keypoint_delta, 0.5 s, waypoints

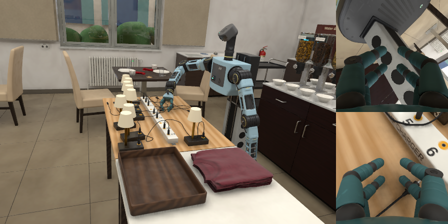R 26 635 1724, -14 68 -72, -98 0 20, 26, tips 18 -21 131, 19 21 131, -19 21 131, -19 -21 131. L 583 992 1542, -12 63 76, -78 -53 32, 17, tips 19 17 131, 19 -17 131, -19 -16 131, -19 17 131. Base. Camera 1465, 2 36 93, 100 -7 0

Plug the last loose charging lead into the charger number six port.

R518528509399435479421435508t500500500i500500500m500500500r500500500 L500500500497498502504502499t500500499i500499499m500500500r500500500 B500500500
